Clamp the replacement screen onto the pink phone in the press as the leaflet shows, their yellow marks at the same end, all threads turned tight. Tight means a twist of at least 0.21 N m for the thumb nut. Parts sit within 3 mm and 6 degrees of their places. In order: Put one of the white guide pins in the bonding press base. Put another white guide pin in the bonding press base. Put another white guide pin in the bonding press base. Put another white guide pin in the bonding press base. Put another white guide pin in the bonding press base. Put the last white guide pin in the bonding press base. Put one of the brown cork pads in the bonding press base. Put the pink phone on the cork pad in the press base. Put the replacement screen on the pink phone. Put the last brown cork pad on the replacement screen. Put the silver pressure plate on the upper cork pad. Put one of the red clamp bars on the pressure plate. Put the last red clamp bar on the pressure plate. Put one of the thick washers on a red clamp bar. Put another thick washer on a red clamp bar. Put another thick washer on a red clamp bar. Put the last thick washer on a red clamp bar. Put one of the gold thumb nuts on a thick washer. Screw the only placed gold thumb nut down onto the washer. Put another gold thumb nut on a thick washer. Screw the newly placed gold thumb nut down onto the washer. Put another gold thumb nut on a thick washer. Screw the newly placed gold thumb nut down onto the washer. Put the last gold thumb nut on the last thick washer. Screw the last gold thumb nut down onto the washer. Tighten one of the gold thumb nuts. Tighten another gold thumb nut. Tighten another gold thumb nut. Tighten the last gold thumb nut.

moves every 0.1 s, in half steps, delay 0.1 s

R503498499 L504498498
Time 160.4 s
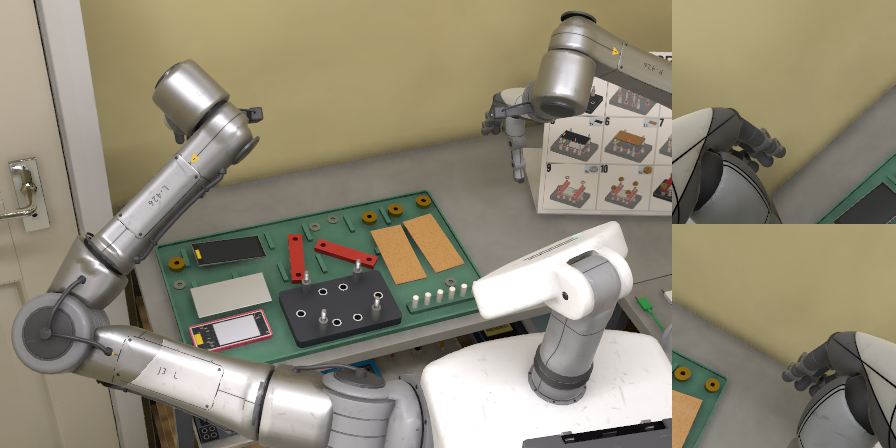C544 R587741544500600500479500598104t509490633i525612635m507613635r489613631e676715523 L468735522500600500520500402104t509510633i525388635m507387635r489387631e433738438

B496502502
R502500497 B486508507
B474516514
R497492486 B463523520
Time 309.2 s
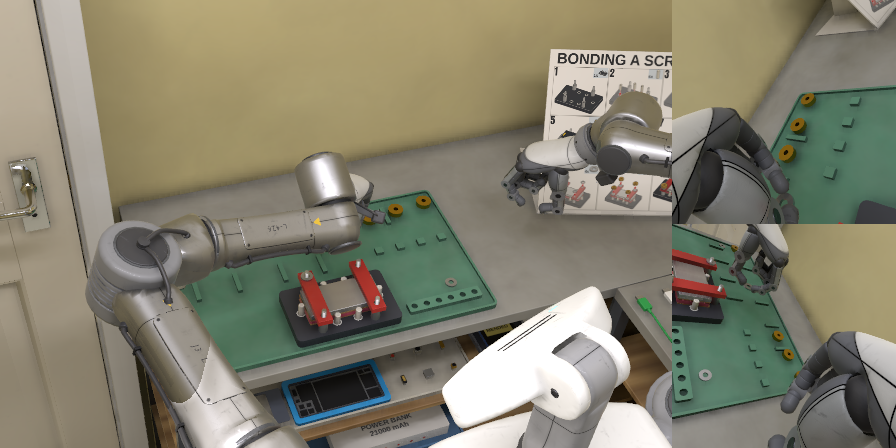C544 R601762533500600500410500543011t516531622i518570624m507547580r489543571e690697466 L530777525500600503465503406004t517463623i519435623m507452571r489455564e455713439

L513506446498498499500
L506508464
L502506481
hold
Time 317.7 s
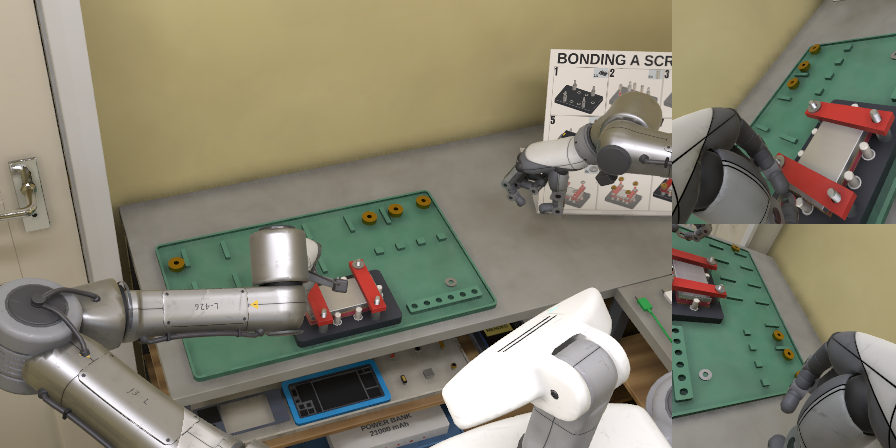C544 R601762534500600500410500543011t516531622i518570624m507547580r489543571e690698466 L513777491500600502483502401003t517463623i518435625m507453573r489456564e434711416

L536506481
L516504490
L504502495
L500500497
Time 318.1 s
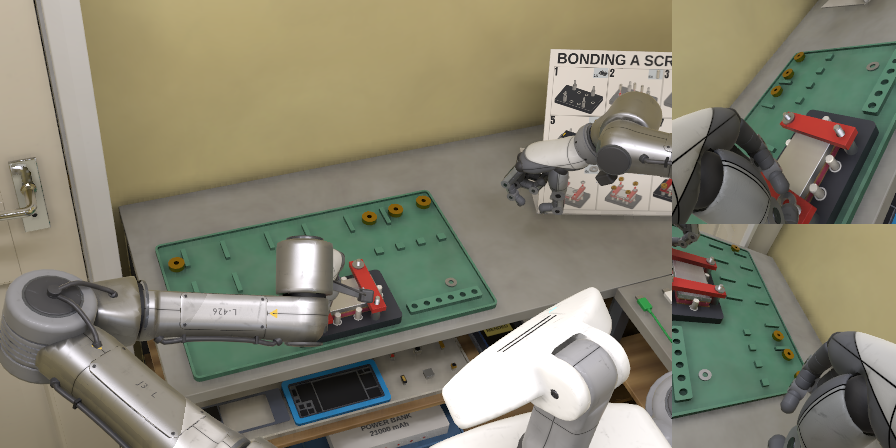C544 R601762534500600500410500543011t516531622i518570624m507547580r489543571e690698466 L518779489500600502483502402003t517463623i518435625m507453573r489456564e436712419

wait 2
L498500499
L498504499501500498500
L498506499
L498504499
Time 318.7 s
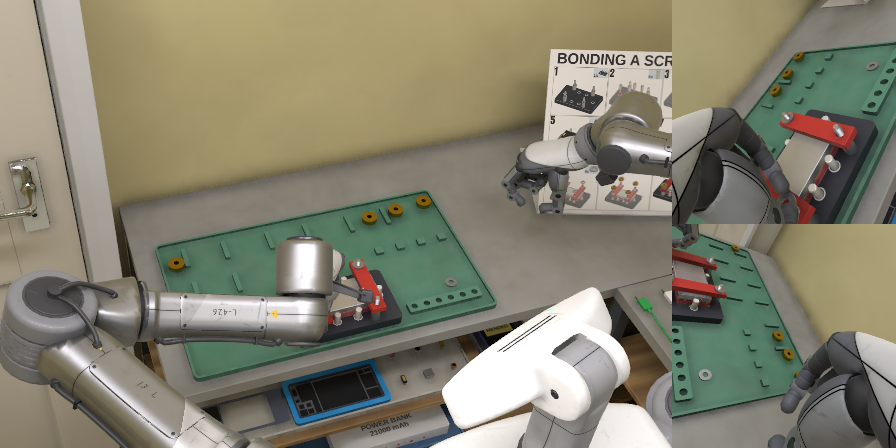C544 R601762534500600500410500543011t516531622i518570624m507547580r489543571e690698466 L518779489501600502483502402003t517463623i518435625m507453573r489456564e436713419

L500504497
L500504497
L500506497
L500508497
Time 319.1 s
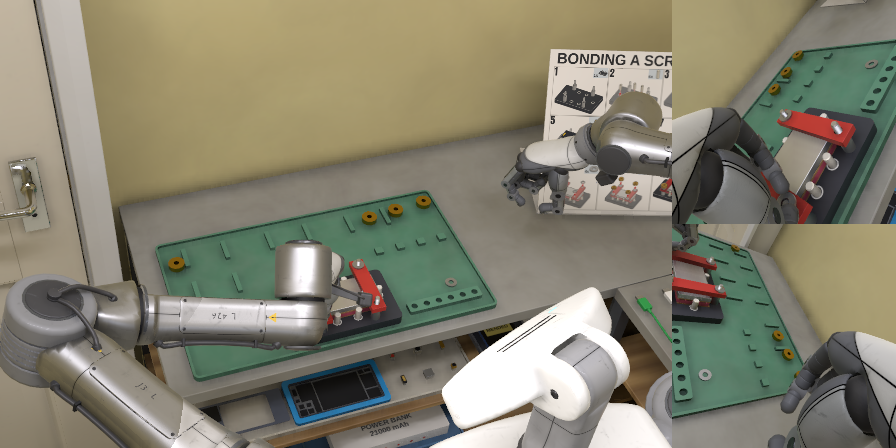C544 R601762534500600500410500543011t516531622i518570624m507547580r489543571e690698466 L518780489501600502483502402003t517463623i518435625m507453573r489456564e436714419

L500510497
L498508499
L498504499
hold
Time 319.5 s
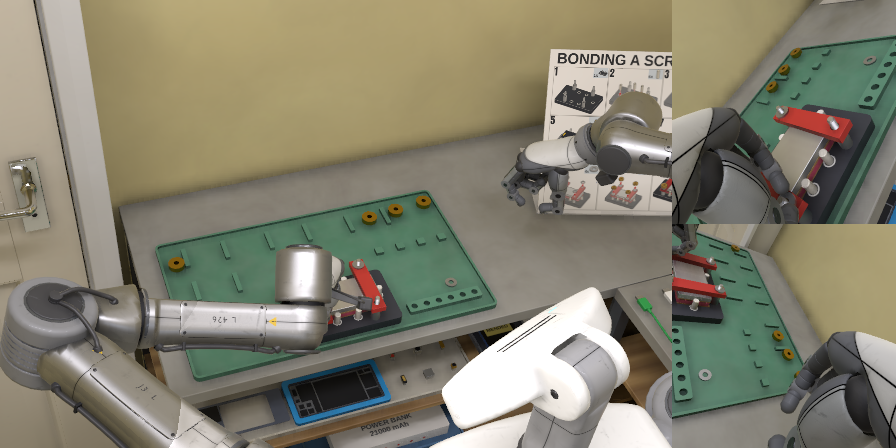C544 R601762534500600500410500543011t516531622i518570624m507547580r489543571e690698466 L518783490501600502483502402003t517463623i518435625m507453573r489456564e436716420

hold
R488506493500492500500 L500498497500502500500t500496499i501505498m500500499r500499499
R476516488500486500500 Lt500499500i500502500r500500499
R466528485500480500500 Lt500501500i500499500m500500501r500501500
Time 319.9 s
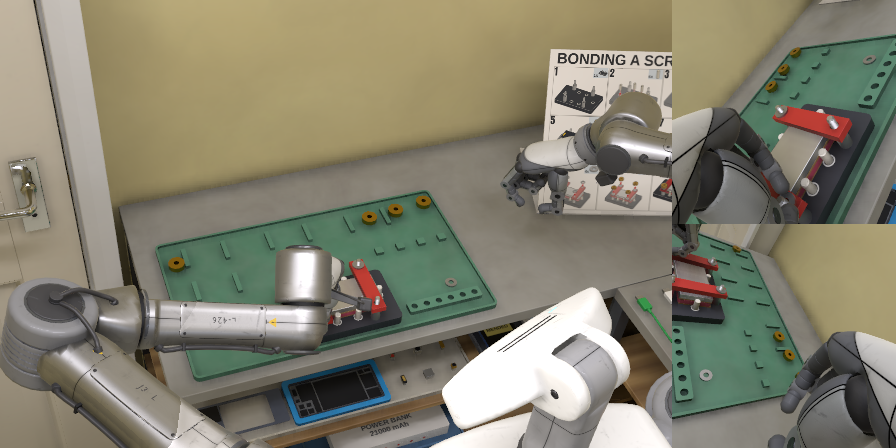C544 R599763533500600500408500539011t516531622i518570624m507547580r489543571e688698468 L518783489501600502482502402003t517463623i519435625m507453572r489455564e436716419

R455538479500474500500 Lm500500501r500501501
R443548474502466501500 Lt500501500i500498500
R432556470500460503500 Lt499503500i499497500m500500503r500500503
R427558469500458503500 L500496497t499505499i499496499m500500505r500500505
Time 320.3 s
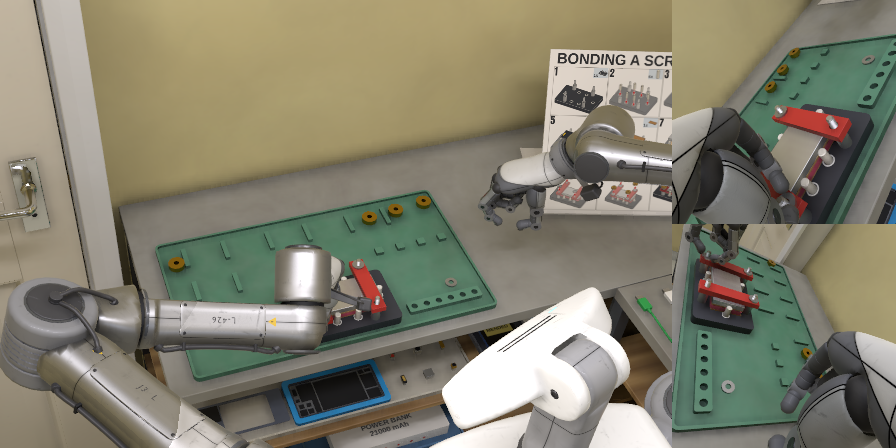C544 R591771529499600500402500522011t516531622i518570624m507547580r489543571e684701473 L518783490501600502482502402004t517464623i519434625m507453573r489456564e436716420

R430558469500458503500e445536551 L497492497m500500505r500500505
R439552473500464503500e449532543 L495480496t500502500r500500504
R452544479502472501500 L491466495500502500500m500500502
R469536485500482500500 L471458492500504500500
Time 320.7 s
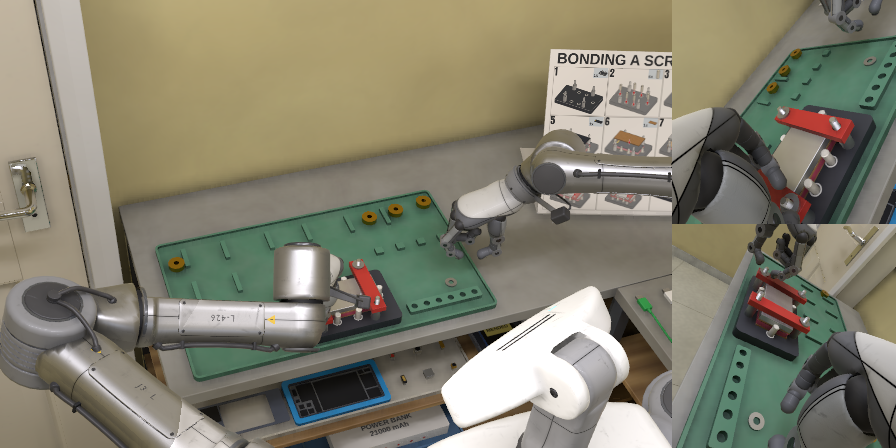C544 R576783523498600499400498492011t516531622i518570624m507547580r489543571e673709483 L517781490501600502482502402011t517468622i518430624m507453578r489456570e436715419

R483528489500490500500 L446458487500506500500m500500501
R491512492 L416464483500508500500e464460421
R497502495 L393472479500510500500
L381474478499512502500
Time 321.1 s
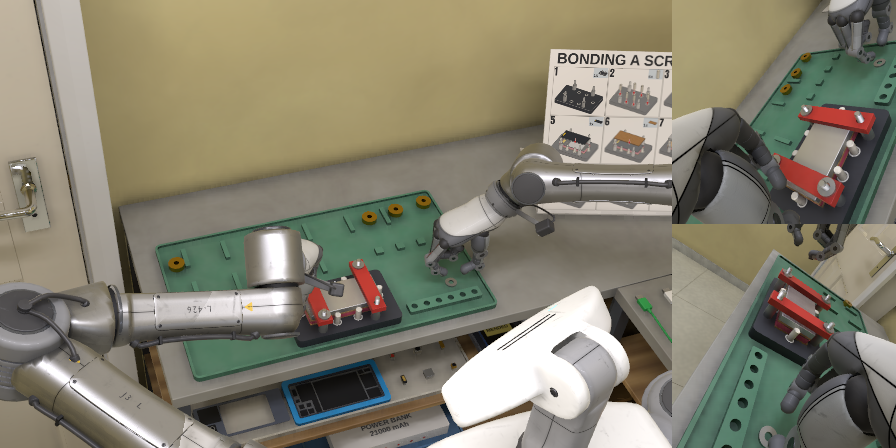C544 R571790521498600499402498482011t516531622i518570624m507547580r489543571e669713487 L503772487501600502476502403011t517468622i518430624m507453579r489456571e428705401

L378476478497512500500
L380476479497512500500
L380476479500512500500
L383476479499512502500
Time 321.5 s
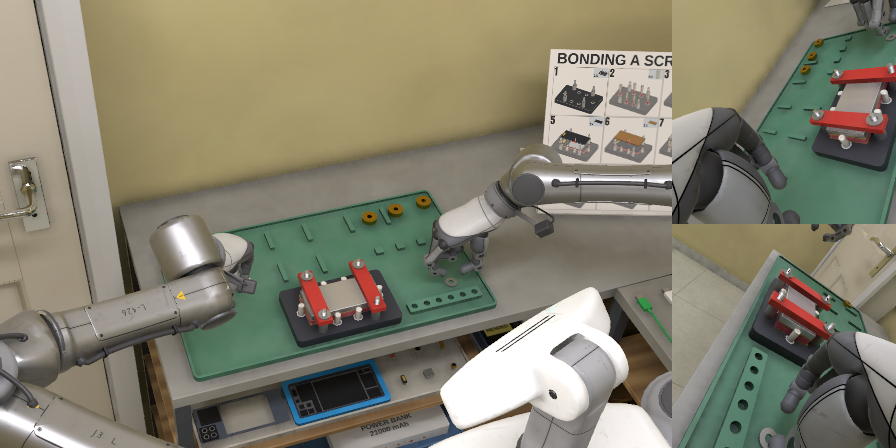C544 R571790521498600499402498483011t516531622i518570624m507547580r489543571e669713487 L480768483501600501469501405011t517468622i518430624m507453580r489456571e423701385

L388476478499512502500e498482449
L404478481499510502500
L420482484499508502500
L442488489499506502500
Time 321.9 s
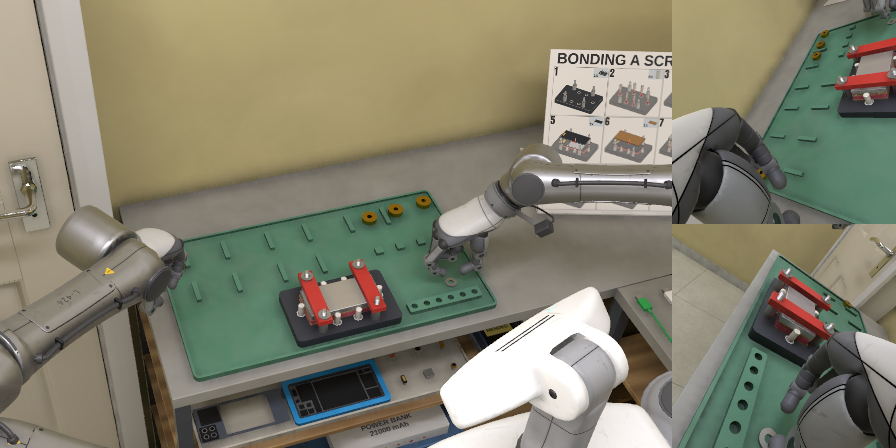C544 R571790521498600499402498483011t516531622i518570624m507547580r489543571e669713487 L454763478501600501460501408011t517468622i518430624m507453580r489456571e422698369

L459492493499504502500
L480494496
L495496496499502502500
hold
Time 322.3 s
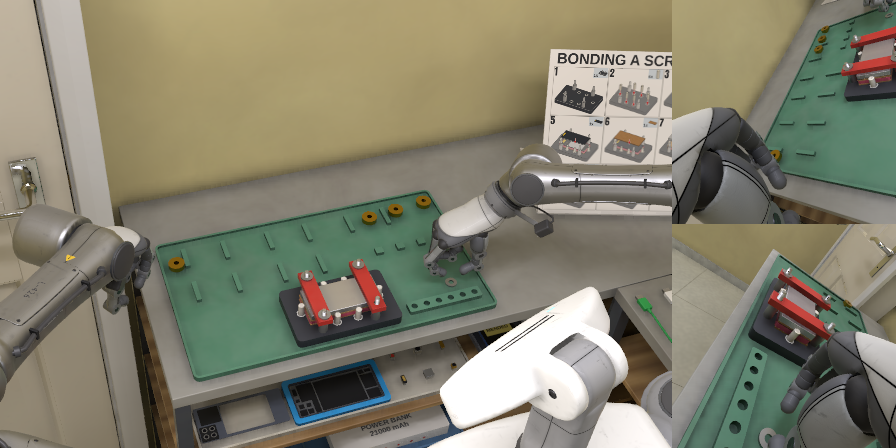C544 R571790521498600499402498483011t516531622i518570624m507547580r489543571e669713487 L446761477501600500458501409011t517468622i518430624m507453580r489456571e422698368

hold
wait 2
R503498500
L503498500
hold
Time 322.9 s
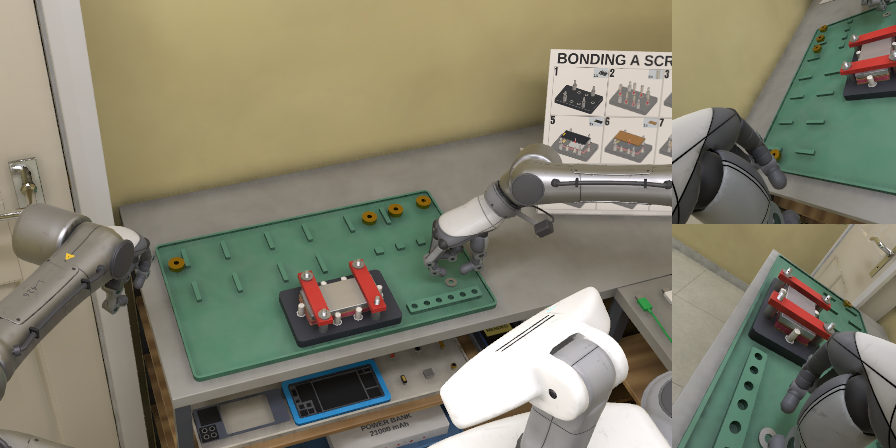C544 R571790521498600499402498483011t516531622i518570624m507547580r489543571e669713487 L446761477500600500457500410011t517468622i518430624m507453580r489456571e422698368

hold
hold
R504514498500498500500
R504528498
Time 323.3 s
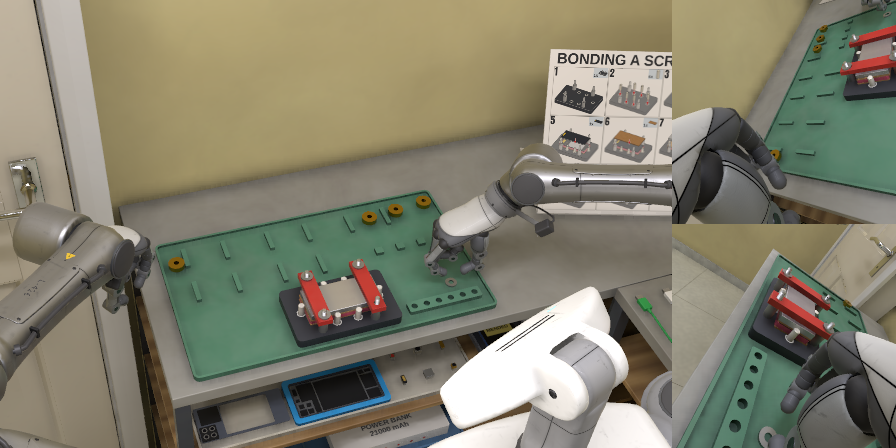C544 R572791521498600499402498482011t516531622i518570624m507547580r489543571e669714487 L446761477500600500457500410011t517468622i518430624m507453580r489456571e422698368

R503530497
R501524498t501502500i500498500
R501514498t501505500i500495500
R501502498502502501500t501505500i500495500 L503498497
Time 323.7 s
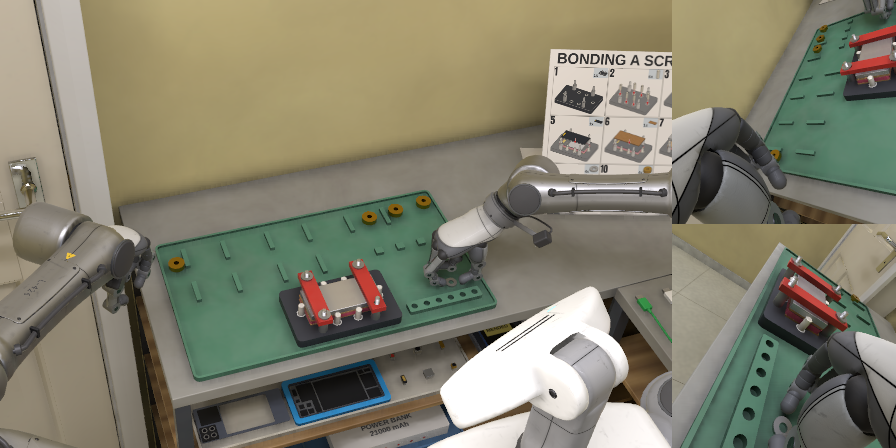C544 R572796521498600499402498482009t517533622i518568624m507547580r489543571e668717488 L446761477500600500457500410011t517468622i518430624m507453580r489456571e422698368

Rt501505500i500495500
R503502500500502500500t501505500i501495500
Rt501505500i501495500
Rt500502499i500498499
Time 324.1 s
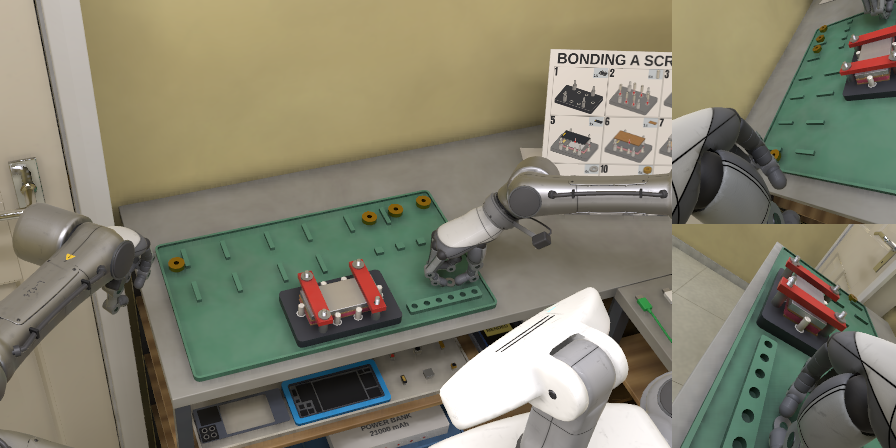C544 R571796521497600499402497483003t517537623i519565624m507547580r489543571e669717488 L446761477500600500457500410011t517468622i518430624m507453580r489456571e422698368

Rt500504498i500496498m500500497r500501498
Rr500500497
Rm500500496r500500497
Rm500500497r500500497
